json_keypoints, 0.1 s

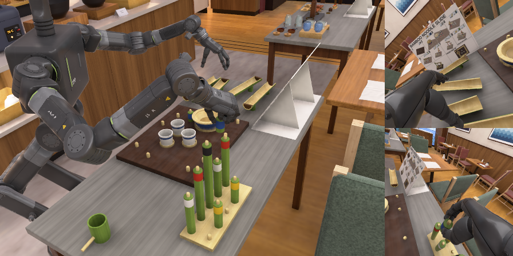R 604 -321 291, -4 33 -94, 99 13 0, 19, tips 15 29 124, 24 62 125, 6 64 125, -10 43 56, -22 42 51. L 610 353 174, 0 0 -100, -93 36 0, 96, tips 15 12 123, 21 -106 124, 4 -106 125, -13 -107 122, -28 -104 102. Base. Camera 566 -1156 801, -5 84 -54, 100 1 -6
{"right": {"points": [608.6, -361.1, 403.8, 584.2, -323.9, 290.6, 623.1, -318.6, 290.8], "thumb": [15.0, 28.7, 124.2], "index": [23.6, 62.1, 125.0], "middle": [6.3, 63.9, 125.1], "ring": [-9.7, 43.2, 55.7], "little": [-21.9, 41.9, 50.7]}, "left": {"points": [609.8, 352.9, 294.4, 555.4, 373.4, 174.4, 663.9, 332.1, 174.3], "thumb": [15.0, 12.0, 123.1], "index": [21.1, -105.7, 124.2], "middle": [4.0, -106.2, 125.3], "ring": [-12.5, -106.9, 121.5], "little": [-28.1, -104.4, 102.2]}, "base": [0.0, 0.0, 0.000]}

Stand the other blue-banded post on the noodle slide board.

{"right": {"points": [595.0, -293.8, 388.2, 576.8, -255.2, 275.3, 601.2, -251.5, 275.4], "thumb": [15.7, 38.0, 121.9], "index": [23.2, 58.3, 123.9], "middle": [6.1, 58.5, 123.2], "ring": [-9.8, 43.4, 55.6], "little": [-21.5, 41.7, 50.9]}, "left": {"points": [609.7, 352.9, 294.6, 555.5, 373.3, 174.6, 663.9, 332.1, 174.7]}, "base": [-0.1, 0.3, 0.000]}
